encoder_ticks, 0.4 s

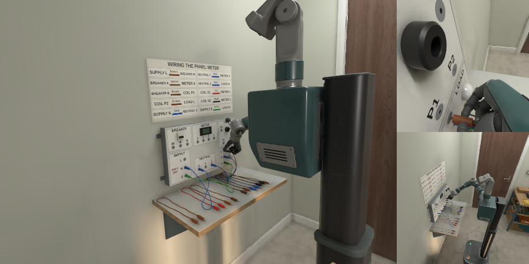R joints 102 62 -122 106 -132 64 -11, 599 -322 150, 62 29 -73, 1 -93 -36, 1, tips 17 36 106, 19 58 108, 7 45 62, -10 43 56, -22 42 51. Torso joints 722. Base. Camera -235 580 474, 76 -63 -15, -64 -76 -6
3203,2754,656,3251,551,2773,1919,1,17,36,106,19,58,108,7,45,62,-10,43,56,-22,42,51,722,0,0,2048

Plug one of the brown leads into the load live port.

3197,2732,663,3222,560,2766,1915,0,21,58,91,24,35,92,7,45,62,-10,43,55,-21,42,51,722,0,0,2048
